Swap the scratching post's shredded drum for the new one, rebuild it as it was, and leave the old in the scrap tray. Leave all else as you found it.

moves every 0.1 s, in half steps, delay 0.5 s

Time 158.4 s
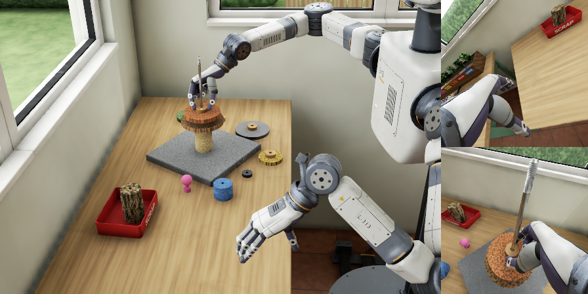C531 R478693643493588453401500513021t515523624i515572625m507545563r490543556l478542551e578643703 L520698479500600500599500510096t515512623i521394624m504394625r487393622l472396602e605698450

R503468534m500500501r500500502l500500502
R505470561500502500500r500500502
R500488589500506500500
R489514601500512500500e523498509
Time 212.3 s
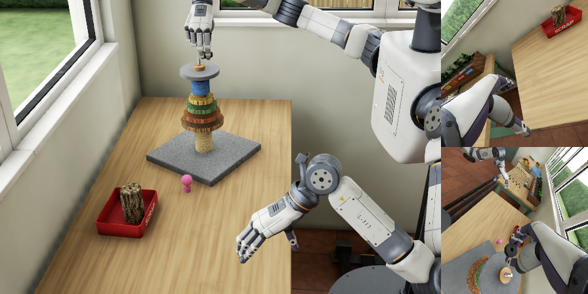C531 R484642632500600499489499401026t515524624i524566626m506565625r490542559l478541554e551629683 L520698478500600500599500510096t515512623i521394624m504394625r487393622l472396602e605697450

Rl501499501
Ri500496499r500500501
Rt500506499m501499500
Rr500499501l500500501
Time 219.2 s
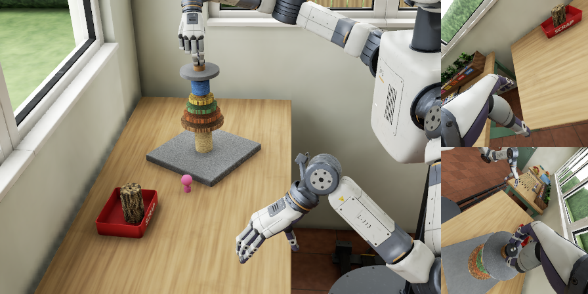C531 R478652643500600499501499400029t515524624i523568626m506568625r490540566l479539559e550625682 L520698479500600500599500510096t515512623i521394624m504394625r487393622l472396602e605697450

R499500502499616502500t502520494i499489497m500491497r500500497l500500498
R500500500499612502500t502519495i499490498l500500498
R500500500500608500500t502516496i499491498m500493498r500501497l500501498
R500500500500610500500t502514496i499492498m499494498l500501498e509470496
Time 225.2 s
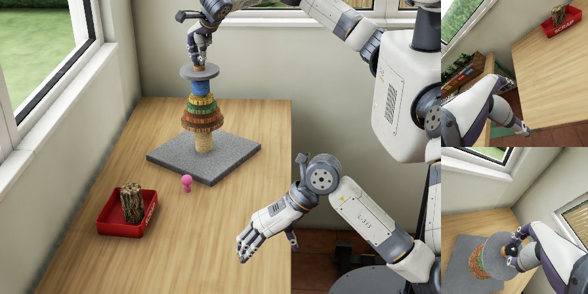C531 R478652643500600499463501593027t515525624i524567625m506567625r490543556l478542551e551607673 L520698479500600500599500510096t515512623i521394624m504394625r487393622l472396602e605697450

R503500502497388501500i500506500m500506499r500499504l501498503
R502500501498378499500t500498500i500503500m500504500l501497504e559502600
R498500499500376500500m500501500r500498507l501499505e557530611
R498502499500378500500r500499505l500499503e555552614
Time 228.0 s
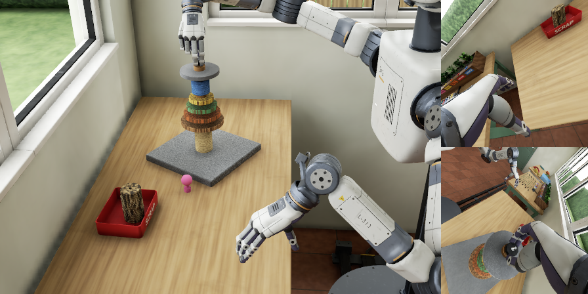C531 R478653643500600499501499400025t515527624i524567625m506567625r490540564l479539558e550625682 L520698479500600500599500510096t515512623i521394624m504394625r487393622l472396602e605697450

R500500500499610502500t500515496i499495499l500501498e571490552
R498500499499610502500t500509498i499498500m500496499l500501498
R498500499500608500500t500508499m500497499r499501498
R498500499498608499500t501507499i499498500l500501499
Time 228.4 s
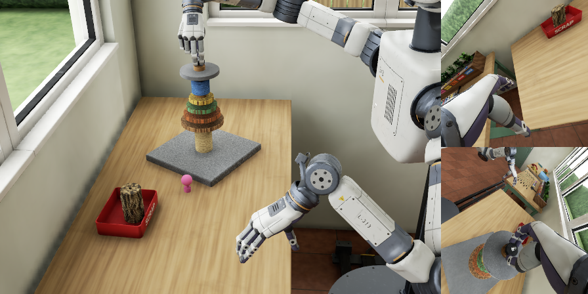C531 R478653643500600500492500400025t516526624i524567624m506566625r490540560l479539555e552625684 L520698479500600500599500510096t515512623i521394624m504394625r487393622l472396602e605697450

R498502499500610500500t501509498m500496498r499501499
R497502501500610500500r500502499e490464482
R497502501500612500500t502509498
R497500501500614500500
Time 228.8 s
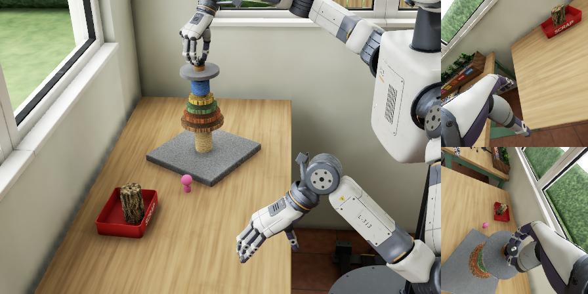C531 R478652643500600501428501430026t515526624i524567625m506567625r491541558l479541552e565624694 L520698479500600500599500510096t515512623i521394624m504394625r487393622l472396602e605697450

R497500501500614500500t502512498i499496499m499494499
R497500501500614500500t502512497e440454429
R497502501501614498500t502513497i500495499m500493499
R499502502501612498500t502512497i500496499m500494498
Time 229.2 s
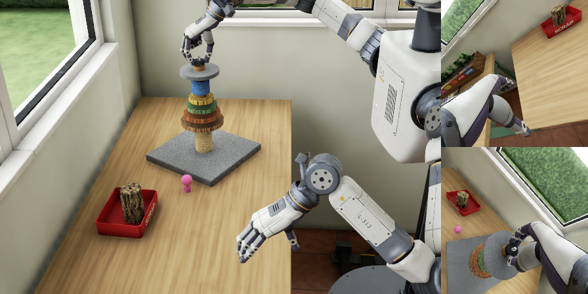C531 R478653643501600500400501495027t514526624i523567625m507567625r490542556l478541551e567619694 L520698479500600500599500510096t515512623i521394624m504394625r487393622l472396602e605697450

R499502502501614498500t502511498i500497500m500496499e441470409
R500502500501614498500t502509499i499499500e449464402
R500500500501614498500t502507499m500497500e453470400
R500504500499612497500t501503499i500499499m500499499e457474397
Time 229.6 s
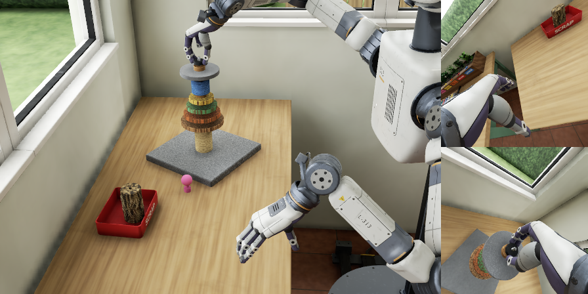C531 R478652642500600499424500565026t514525625i523567625m506567625r490543556l478542551e558611684 L520698478500600500599500510096t515512623i521394624m504394625r487393622l472396602e605697450

R500504500499608497500t500499500i500500499m500500499e466470389
R498500499500542500500t500497500i500502500m500503500e494460431
R498498499500458500500t500496500i500505500m500505500
R502498501498396499500t500495500i500507501m500507500r500499504l500500502
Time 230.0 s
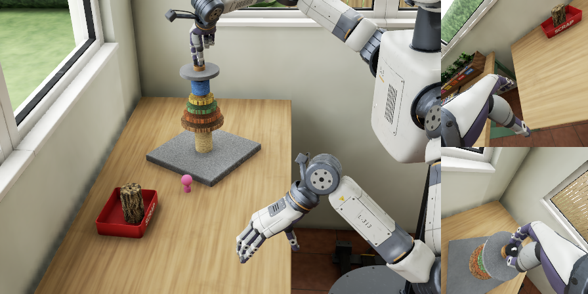C531 R478652643499600500488500599027t514525625i524566625m506567625r490543556l478542551e547605667 L520698478500600500599500510096t515512623i521394624m504394625r487393622l472396602e605697450

R503500502498378499500l500499503e557490599
R502500501500376500500t501498500i500503500m500503500r500498507l501497504e557518615
R498500499499376502500l501498505e555544622
R498498499499376502500m500499500r500500504l500500503
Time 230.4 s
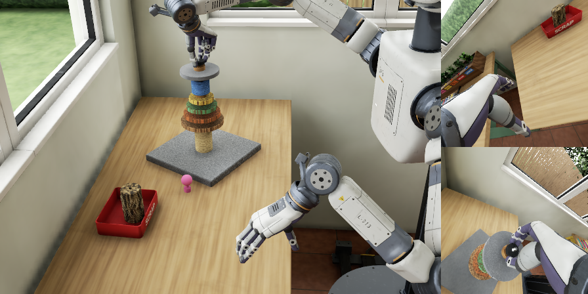C531 R478653643500600500548500588028t514524625i524567625m506568625r490543556l478542551e542599649 L520698479500600500599500510096t515512623i521394624m504394625r487393622l472396602e605697450

R500498500499378502500r500500502l500500503
R502498501500376500500r500500502
R502500501500376500500e556562578
R500502500498380499500r500500502l500500501
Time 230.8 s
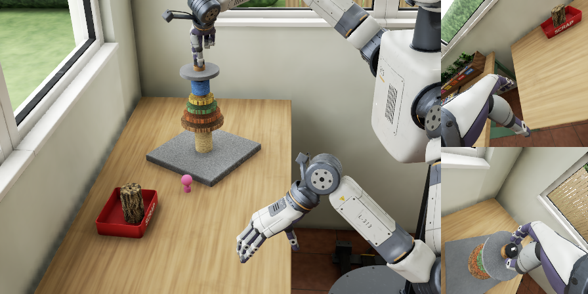C531 R478653643501600500475500597041t514519625i524574626m506575625r490541560l478540554e552596665 L520698479500600500599500510096t515512623i521394624m504394625r487393622l472396602e605697450

R499502502497386501500r500499501e531548542
R499502502497390501500
R497500501497396501500e493546512
R497500501498396499500e469556498
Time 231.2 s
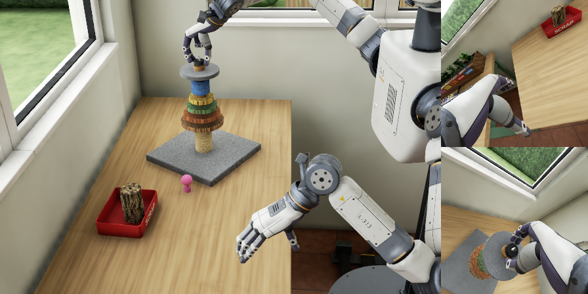C531 R478653642500600500417500556040t515519625i524574625m506574625r490541564l478539558e563606685 L520698478500600500599500510096t515512623i521394624m504394625r487393622l472396602e605697450

R497502501500390500500e447556483
R500504500500384500500t500506500i500496500m500495500
R500502500500380500500
R501500498498382499500t500506500i500496500m500495500e421498429
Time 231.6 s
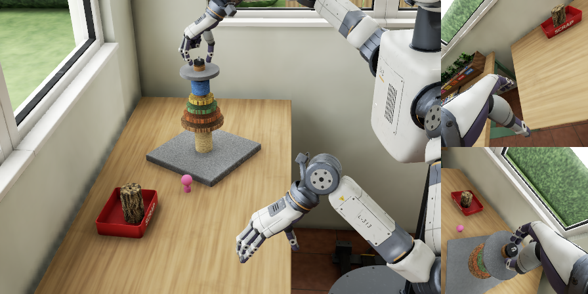C531 R478653643500600501404500471040t515519625i524574625m506574625r490540566l478539559e569616694 L520698479500600500599500510096t515512623i521394624m504394625r487393622l472396602e605697450

R499500497497420501500t500504500i500496500m500496500
Rt500504499i500499500m500498500
Rt501516496i499494499m500494498r500501498l501500499
R502498501t502527491i499490497m499490496r500500497l501501497
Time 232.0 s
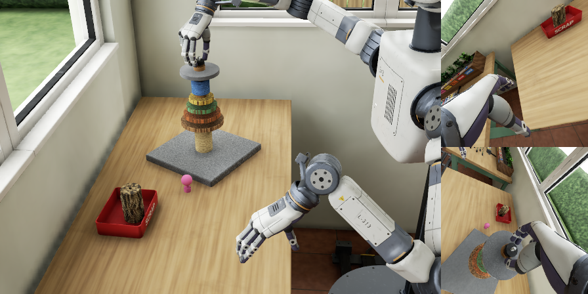C531 R478653643500600501447501415039t515520625i524574625m506573625r490540566l478539559e561626692 L520698479500600500599500510096t515512623i521394624m504394625r487393622l472396602e605697450

Rt502525492
R499498497503524499500t502521493i499490497m500489496r500500497
R500498500503568499500t502519495i499491498m500491497r500500497l500500498
R500498500502604501500t502517495i499492498m500493497l500500498
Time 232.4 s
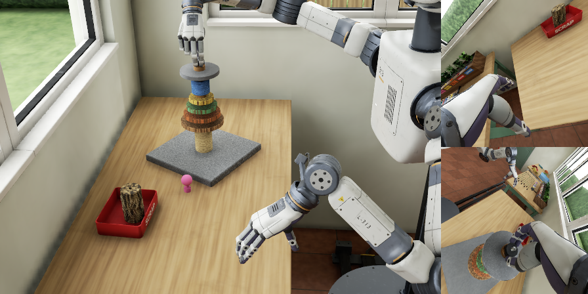C531 R478653642500600499500499400029t515524625i524569625m506568625r490540566l478539559e550626682 L520699478500600500599500510096t515512623i521394624m504394625r487393622l472396602e605697450

R500498500499616502500t502515496i499494499m500494498r500500497l500500498e578494561
R500498500499616502500t501511497i499496499m500496499l500501498
R498498499499612502500t501509498m500497499r500501497l500501498
R498498499500610500500t501508498i499497499m500497499l500501498
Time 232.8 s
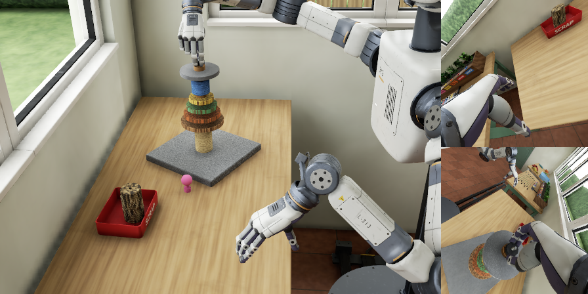C531 R478653643500600499499499400024t515528624i524568625m506566625r490540563l479540556e551626683 L520698479500600500599500510096t515512623i521394624m504394625r487393622l472396602e605697450

R498498499498608499500t501507498l500501498e509470496
R498500499500612500500r499501499
R498498499500616500500t502510498
R498498499500620500500t502514496i499495499m500495498r500501499
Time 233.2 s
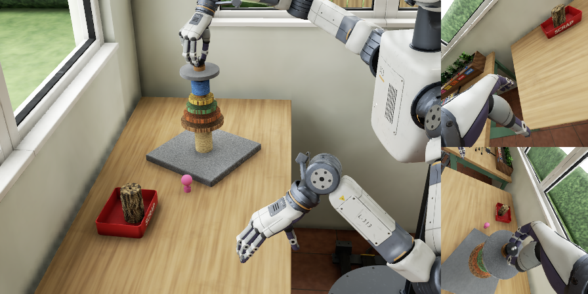C531 R478653643500600501431501428025t515527624i524568625m506567625r490540559l479540554e564625694 L520698479500600500599500510096t515512623i521394624m504394625r487393622l472396602e605697450

R497498501500622500500t503518496i499493499m500493498r500501499e442452437
R497498501503624499500
R497498501503624499500r500501499e430458411
R498500499501624498500t503515496i500496499m500496498e432462403
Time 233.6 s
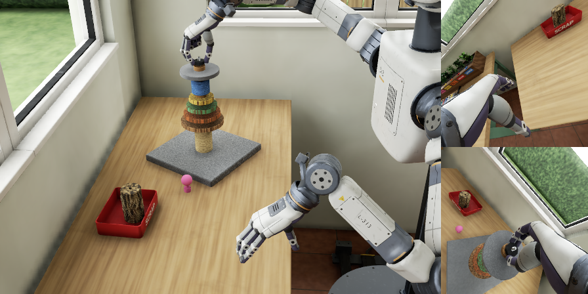C531 R478653643501600500400501492026t515526624i524568625m506567625r490541557l478542551e567620694 L520698479500600500599500510096t515512623i521394624m504394625r487393622l472396602e605697450

R497500501501624498500t503511497i500498499m500497499e440456397
R497500501501626498500t503508498i500499499m500498499e444464392
R497500501502626497500t501503500i500499500m500499500e450470389
R497502501499614497500t500499500i500501500m500501500e463466387
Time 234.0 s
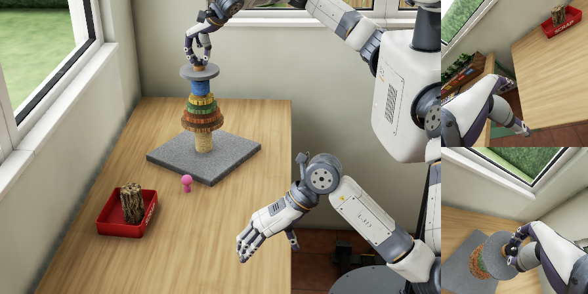C531 R478653643500600499425500566025t514526624i523567625m506566625r490542556l478542551e557612684 L520698479500600500599500510096t515512623i521394624m504394625r487393622l472396602e605697450

R497498501498542499500t501497500i500503500m500503500e495456434
R499498502500456500500t501496500i500505500m500504500
R502498501498396499500t502494500i500506501m500507500r500499502l500500502e555464561
R503500502498380499500t501496500m500506500r500498506l500499504e558490590
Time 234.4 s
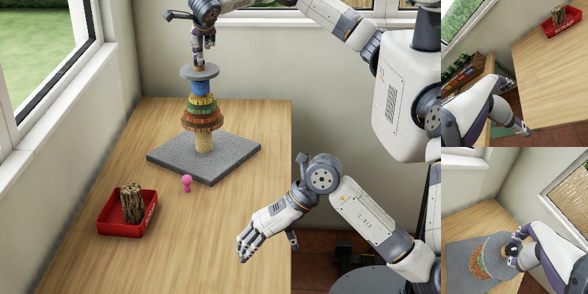C531 R478653643499600500487500599026t514526624i524567625m506566625r490543556l478542551e546604665 L520698478500600500599500510096t515512623i521394624m504394625r487393622l472396602e605697450

R503500499500378500500m500503500r500499505e556520608
R499502497500378500500t501500500i500501500r500499503l501498505e555546614
R498500499500378500500r500500502e554564612
R500500500500378500500r500500502
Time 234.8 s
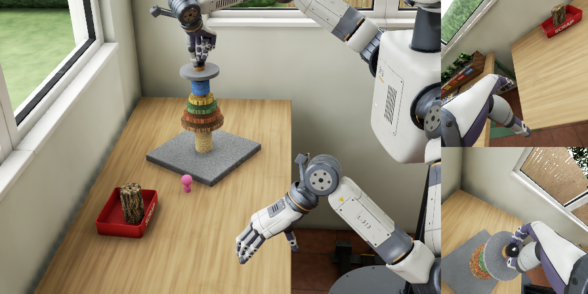C531 R477653643500600500529500596032t514523624i524570625m506570625r490543556l478542551e545597653 L520699478500600500599500510096t515512623i521394624m504394625r487393622l472396602e605697450

R502500501500378500500r500500502l500499502
R502500501500380500500r500500502l500500502
R501502503497386501500r500500502e541554552
R499502502497388501500r500500502
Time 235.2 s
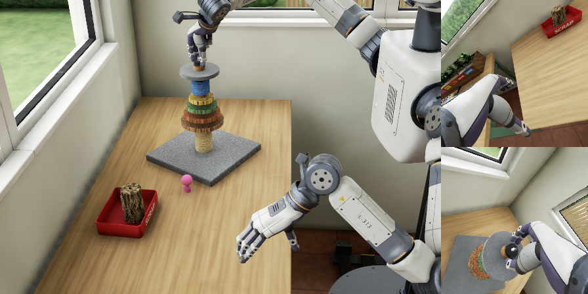C531 R477653643500600500450500586040t514519624i524574626m506575625r490541561l478540555e556599673 L520698478500600500599500510096t515512623i521394624m504394625r487393622l472396602e605697450

R499502502498392499500
R498502499498394499500
R498502499498394499500e469542493
R497500501498390499500
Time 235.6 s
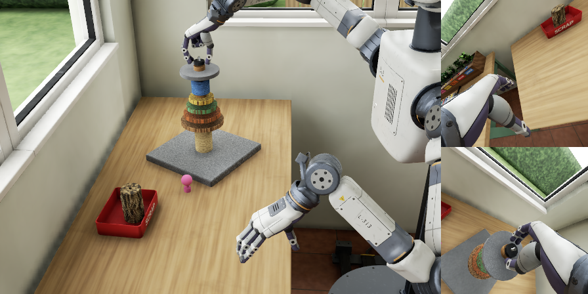C531 R478653643500600501403500522040t515519625i524574626m506575625r490541564l479539559e566612690 L520698479500600500599500510096t515512623i521394624m504394625r487393622l472396602e605697450

R499502502500384500500t500506500i500494500m500495500
R500500500499380502500
R501502498499390502500i500494500m500495500
R499500497500430500500i500498500m500499500
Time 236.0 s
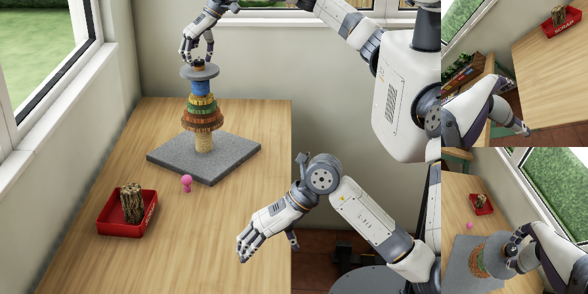C531 R478653643500600501413501451040t515519625i524574626m506575625r490541565l479540559e568620695 L520698479500600500599500510096t515512623i521394624m504394625r487393622l472396602e605697450

R500500500500472500500t501510497i499494498m500496498r500500499l500500499
Rt501518495i499491497m500493497r500500497l501500497
R502500501t500513496i499494498m500496498
R500500500501502498500t501514496i499491498m500495498r500500497
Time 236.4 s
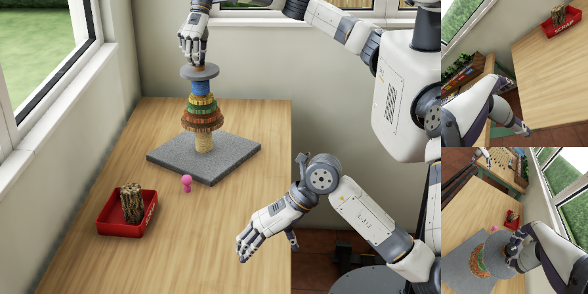C531 R478653643500600500461501408035t515522625i524571626m506572625r490541565l479540559e557625688 L520698479500600500599500510096t515512623i521394624m504394625r487393622l472396602e605697450

R500500500501530498500t501516496i499490498m500493498r500500497l500500498
R500498500503572499500t501518495i499489497m500492498l500500498e556496550
R502498501502602501500r500500497l500500498
R502500501499612502500r500500497l500501498
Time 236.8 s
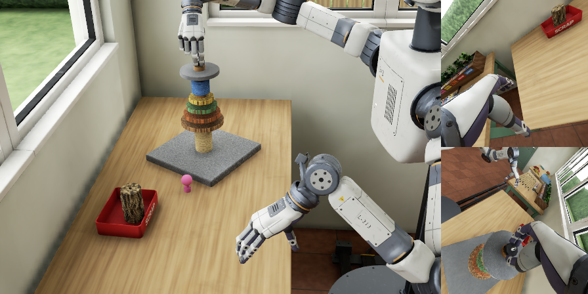C531 R478653643500600499501499400027t515527624i524569625m506568624r490541564l479540558e550625682 L520698479500600500599500510096t515512623i521394624m504394625r487393622l472396602e605697450

R500500500499612502500t504519495i498489498m499492498l500501498e565490543
R500500500499608502500t505520494i498489497m499491497r500501498l500501498
R500500500500606500500t504516496i498490498m500493498l500501498
R498500499500606500500m500494498r499501498
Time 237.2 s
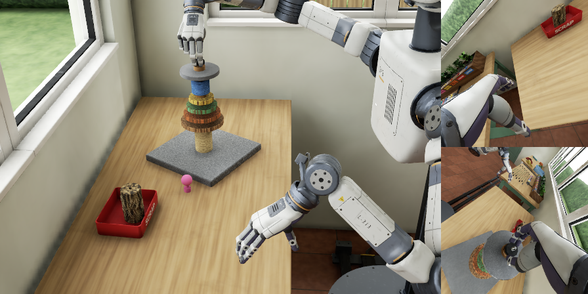C531 R478653643501600500489500401026t515527624i524568625m506567624r490541561l479540556e554625686 L520698478500600500599500510096t515512623i521394624m504394625r487393622l472396602e605697450

R498500499500608500500t504513497i498492498m500495499r499501499
R498500499500612500500t504512497m500496499l500501499e477458472
R498500499500614500500t504511497i498494498m500497499r500502499
R498500499500614500500t503510498m500498499
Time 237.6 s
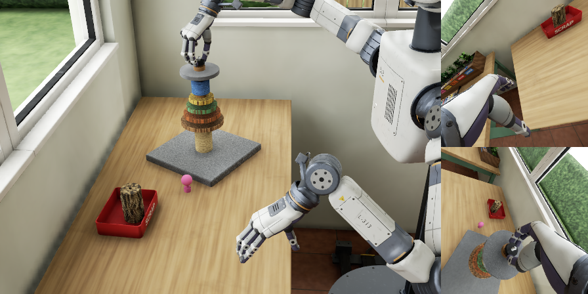C531 R478653643500600500420500440025t514527624i525568625m506567624r490541558l479541553e566624695 L520698479500600500599500510096t515512623i521394624m504394625r487393622l472396602e605697450

R498500499501612498500t503509498i499494499e442456433
R497500501501614498500t503512497i499493499m500497499
R497500501501616498500t504514497m500496499e435464414
R498502499501616498500i499493498e438468409
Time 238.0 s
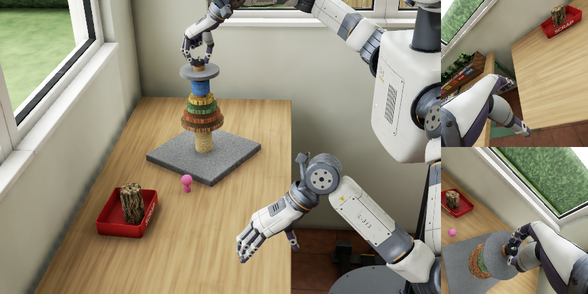C531 R478653643500600500400500508026t514526624i524567625m506567625r490542556l478542551e566619693 L520698479500600500599500510096t515512623i521394624m504394625r487393622l472396602e605697450

R498502499501614498500t504513497i499494498m500497499e444468406
R498500499501612498500t504512497m500498499e449470402
R497502501501612498500t502506499i499497500m500499500e456474399
R497502501499614497500t501500500i500500501m500499500e462472389
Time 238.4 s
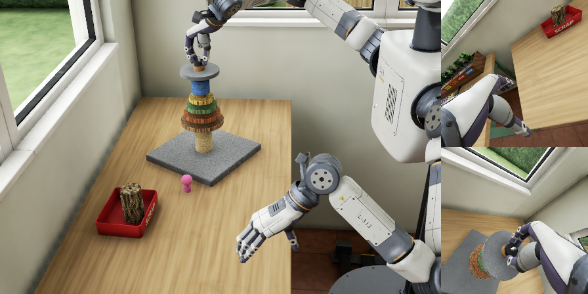C531 R478653643500600499432500573026t514525624i524567625m506567624r490543556l478542551e556610682 L520698479500600500599500510096t515512623i521394624m504394625r487393622l472396602e605697450

R497500501498566499500t500498500i500502500m500502500e485464416
R497498501500482500500t501496500i500504500m500504500
R500500500498412499500t501494500i500508499m500507500r500499502l500499501
R503500499498382499500t501496500i500506500m501507500r500496504l501498505e555482587
